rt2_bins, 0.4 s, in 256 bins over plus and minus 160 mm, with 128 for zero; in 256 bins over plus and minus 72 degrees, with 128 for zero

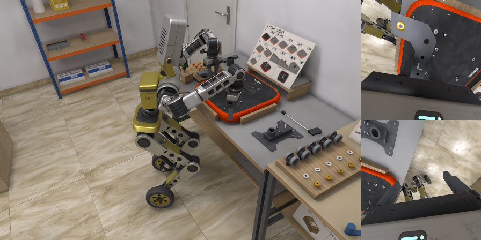R 392 -361 271, 0 0 -100, -38 -93 0, 110. L 310 114 198, 0 0 -100, 84 54 0, 35. Base. Camera 245 -1496 1127, -8 78 -62, 100 4 -7

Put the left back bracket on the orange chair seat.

0 128 128 128 128 128 128 0 124 146 108 128 128 77 196 128 128 128
